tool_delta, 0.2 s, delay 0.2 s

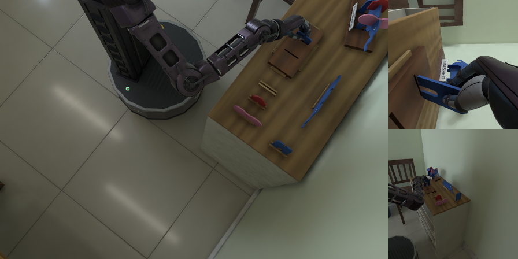R 378 1070 552, 72 65 -25, 53 -27 81, 2, tips 13 31 105, 18 45 105, 3 44 105, -10 43 102, -23 42 92. Base. Camera 1948, 1 98 21, 100 -1 0

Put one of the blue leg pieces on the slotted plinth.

R501496500495499506498t500502500i500498499m500500500r500500500l500500500 B500500500
